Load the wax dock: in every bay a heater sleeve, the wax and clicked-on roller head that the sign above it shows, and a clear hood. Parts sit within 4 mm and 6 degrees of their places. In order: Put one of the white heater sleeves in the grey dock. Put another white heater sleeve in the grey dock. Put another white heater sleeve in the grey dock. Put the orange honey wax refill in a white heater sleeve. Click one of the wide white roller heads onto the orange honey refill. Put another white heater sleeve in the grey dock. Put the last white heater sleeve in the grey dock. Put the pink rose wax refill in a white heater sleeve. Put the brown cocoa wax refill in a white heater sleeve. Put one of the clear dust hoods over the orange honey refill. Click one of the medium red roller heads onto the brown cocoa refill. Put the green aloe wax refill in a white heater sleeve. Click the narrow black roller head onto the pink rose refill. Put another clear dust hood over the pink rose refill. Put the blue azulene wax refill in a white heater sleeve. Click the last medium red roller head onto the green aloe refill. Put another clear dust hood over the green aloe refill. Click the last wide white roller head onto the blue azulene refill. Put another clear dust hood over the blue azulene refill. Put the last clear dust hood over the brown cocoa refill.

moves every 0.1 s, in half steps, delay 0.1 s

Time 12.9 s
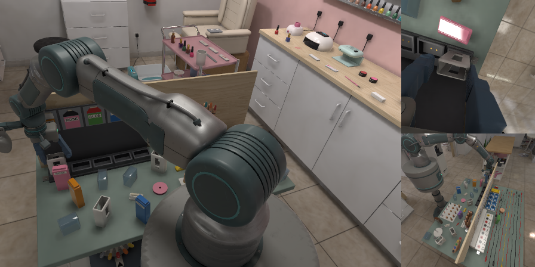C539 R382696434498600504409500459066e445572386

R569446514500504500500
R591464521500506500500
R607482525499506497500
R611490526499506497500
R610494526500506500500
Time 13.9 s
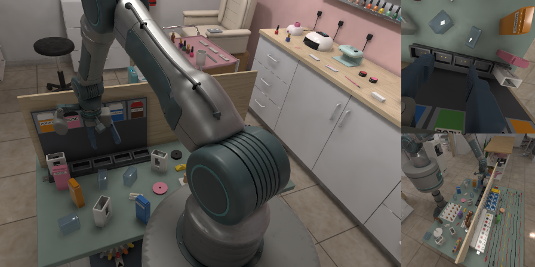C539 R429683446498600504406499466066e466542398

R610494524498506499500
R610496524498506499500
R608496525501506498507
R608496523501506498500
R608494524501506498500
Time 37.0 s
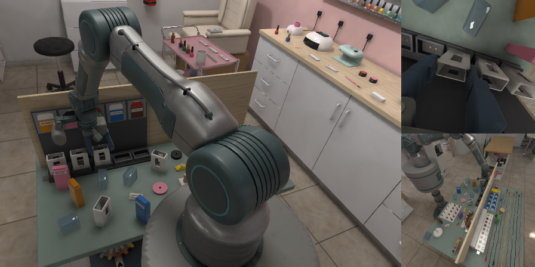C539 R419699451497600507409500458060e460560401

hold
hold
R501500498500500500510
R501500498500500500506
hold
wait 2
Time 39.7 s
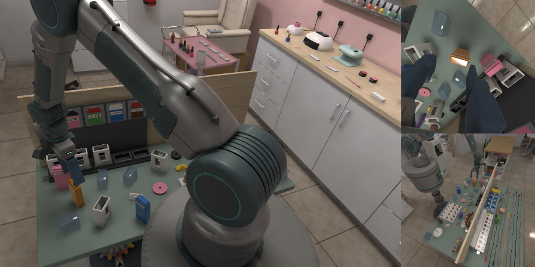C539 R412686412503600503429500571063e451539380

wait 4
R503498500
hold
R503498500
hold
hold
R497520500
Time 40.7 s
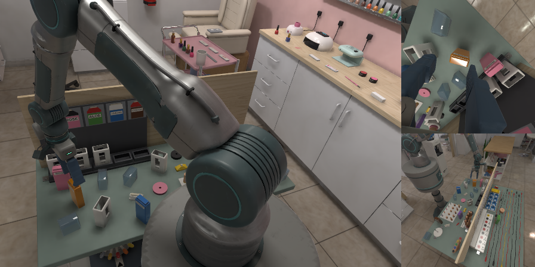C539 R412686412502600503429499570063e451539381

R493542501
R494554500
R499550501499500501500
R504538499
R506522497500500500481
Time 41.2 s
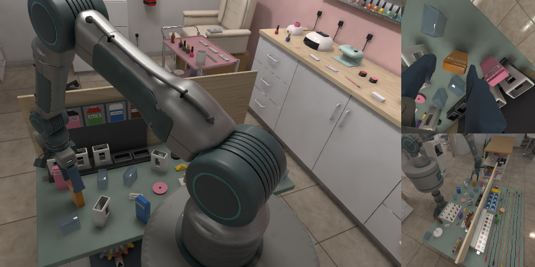C539 R411696413503600502429500570063e448548382

R506508494
hold
hold
hold
hold
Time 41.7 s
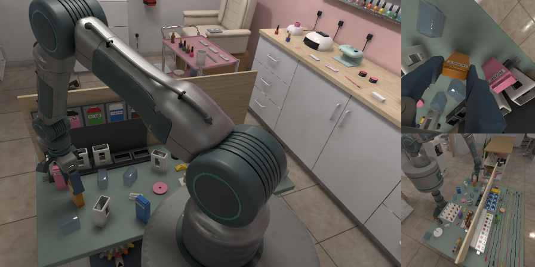C539 R411699412503600503429500570049e447551383

R504496499500500500493
R504496499500500500504
hold
hold
R500470500500498500500
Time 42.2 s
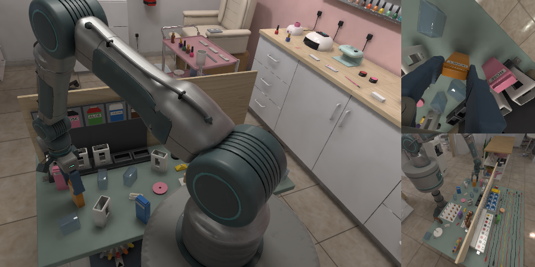C539 R412699412503600503429500570049e447551383

R499440499500494500500
R489414503500480500500
R479408504500464500500
R468406509500452500500
R464410512500446500500
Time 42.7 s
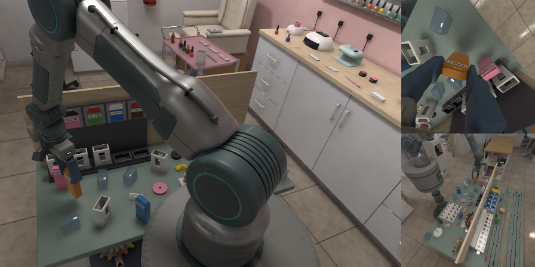C539 R409684413502600503420500560049e450539380

R460420519500442500500
R459432526500442500500
R456452539500442500500
R452470550500442500500
R449486557500442500500
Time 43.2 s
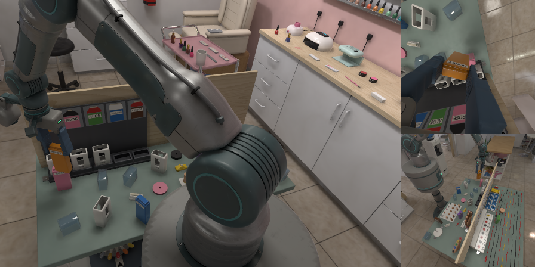C539 R398666419501600504401500512049e453532377

R449494559500444502500
R455498554500448502500
R465504546500456502500
R477516531502472501500
R488528515502486501500
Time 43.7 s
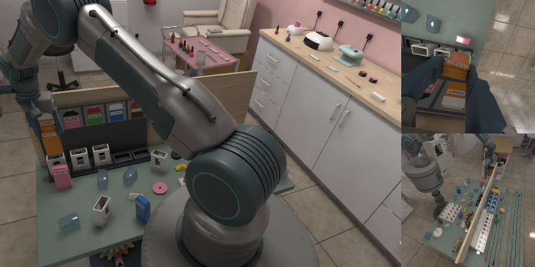C539 R386665433499600503406500465049e450545383

R497520503502494501500
hold
hold
hold
R501506498
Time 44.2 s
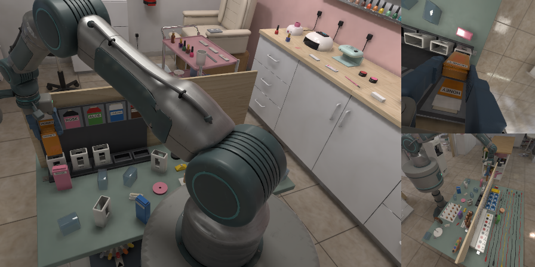C539 R384669435498600504409500459049e448550384

R502514496499500502500
R502520496
R503522499
R503536499
R503550499
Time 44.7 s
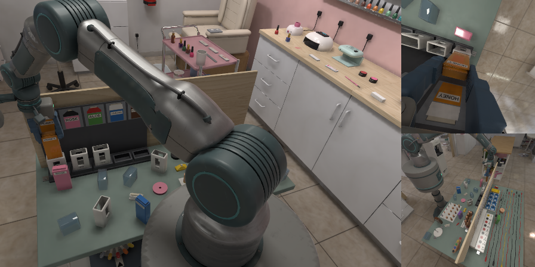C539 R384673435498600504409499459049e448553385

R503562499
R503562499
R503550499
R503534499
R503520499
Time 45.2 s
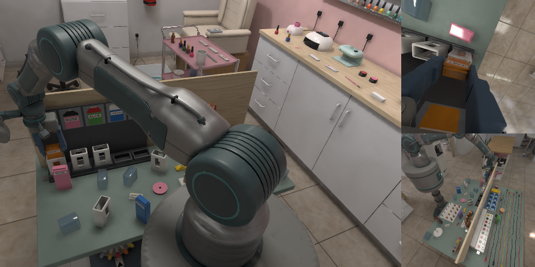C539 R384689435498600504409500459049e446565386

R503512499
hold
hold
R503498499500500500510
R503498499500500500507
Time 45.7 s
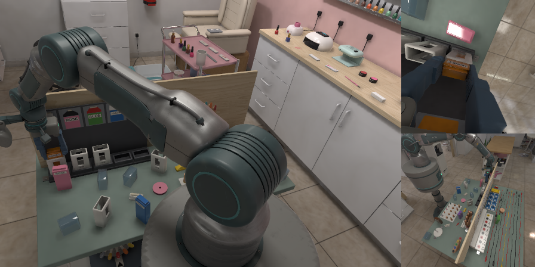C539 R384692435498600504409499459049e445568387

hold
hold
R503492499
R501468498
R503442497500498500500
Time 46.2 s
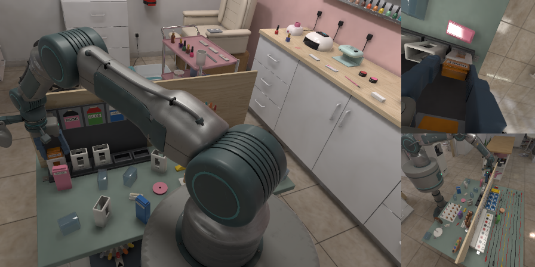C539 R384692435498600504409500459056e445568387

R521428498500494500500
R547436504500486500500
R578456508500476500500
R604478513498470499500
R615494514498466499500
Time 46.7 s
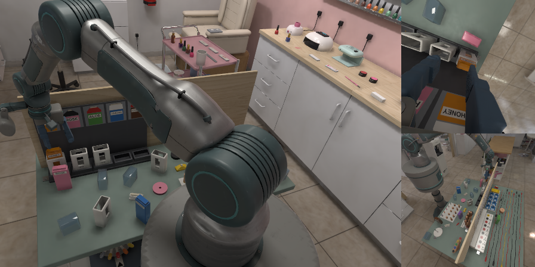C539 R392678436497600504414499450056e450551387

R617500515500464500500
R616502513500464500500
R616500513498466499500
R615500512499466499500
R615500513499466499500
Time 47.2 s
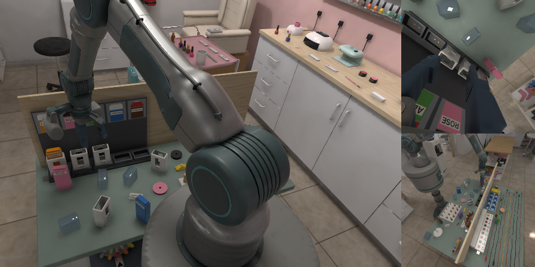C539 R422678440496600502434499425056e464538394

R614500512500464500500
R613502512500464500507
R614504512499464498500
R614504512499466498500
R614502512498466501500
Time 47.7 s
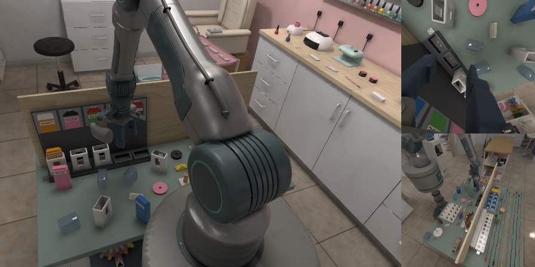C539 R452679444495600500461498408063e480532402

R612502511498464501500
R614504511499464498500
R613504512500464498500
R613504511500464498500
R613504510498464500500
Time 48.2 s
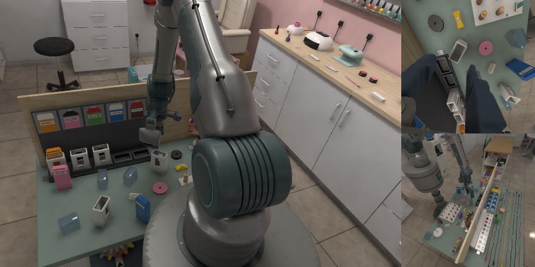C539 R482681448495600498492497400063e498530410

R612504510498464500500
R614504513500464498500
R613506513500464498500
R612506512498466498500
R613506511499464498500
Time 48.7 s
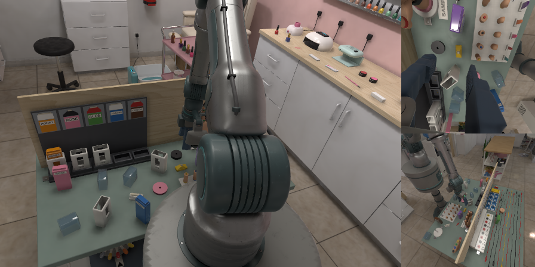C539 R512683451495600495524496403063e518532414

R613508514501464498500
R612512511501464498500
R609516511501462498500
R605522512501462498500
R601528510499462497500
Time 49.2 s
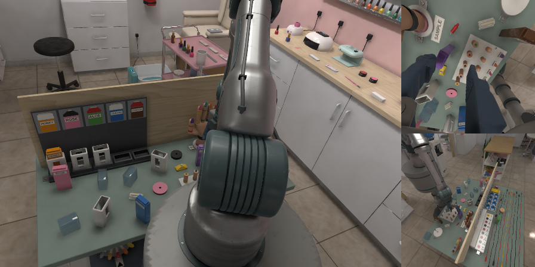C539 R541686455498600493555495416063e537536417

R594534511500460497500
R587538509501460498500
R581548507501462499500
R572556507502464499500
R551556505502474499500
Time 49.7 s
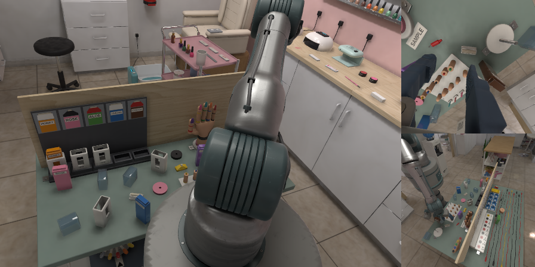C539 R566696458501600492580495441063e552548418

R529546500502486499500
R511524498
R502506499
R499498498502500499500
hold
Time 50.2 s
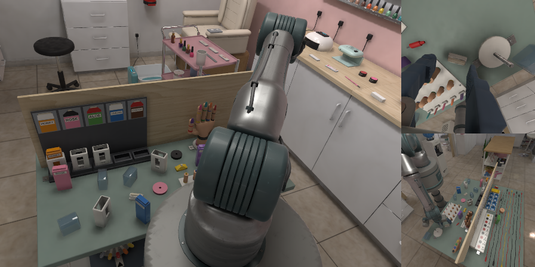C539 R573706459502600493587495451063e557558420

R501500497
R501520497
R501542497499500498500
R499550498
R499542498
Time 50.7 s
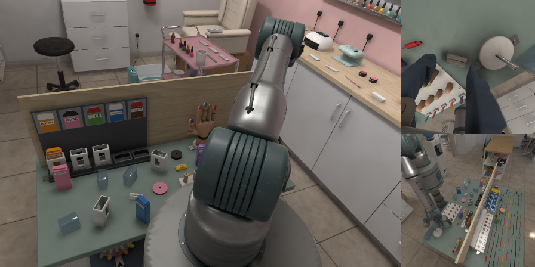C539 R573711459503600493587494452063e557562421

R499532498
R497522499
R497514499
R499510498502498499476
R499506498
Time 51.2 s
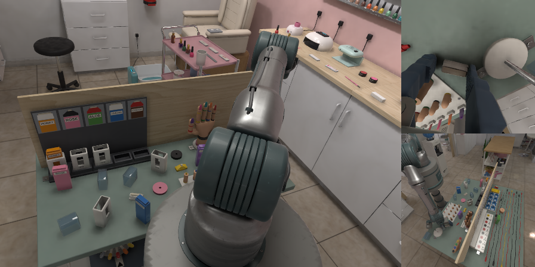C539 R573719459503600492587494452063e557570422

R497500499500500500500
hold
hold
hold
hold
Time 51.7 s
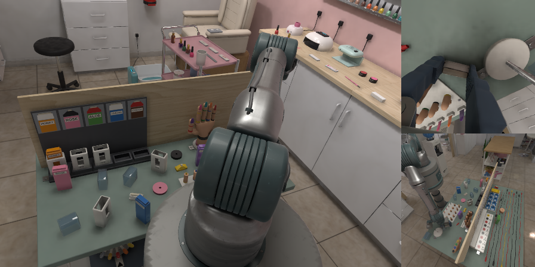C539 R573720459504600493587493452049e557571422

hold
R497470499501502502500
R493440499501508502500
R488420502500520500500
R478422501500532500500
R469428503498538501500
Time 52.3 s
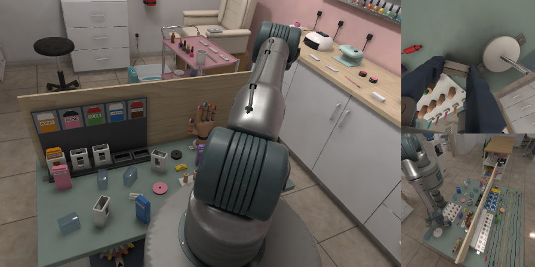C539 R571711460503600493584494446049e556562421

R465438504498538501500
R459448501498538501500
R451452498500538500500
R436452494500538500500
R423452489500538500500
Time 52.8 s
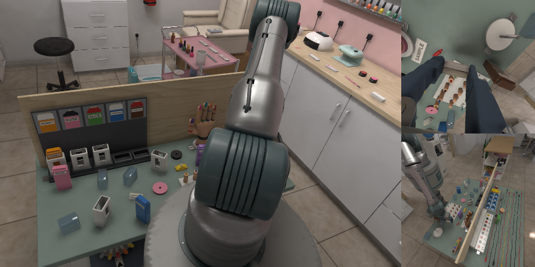C539 R561695461500600492560494421049e549548419

R407458485499538502500
R396464481499534502500
R391470478499532502500
R390474478499530502500
R391480479499528502500
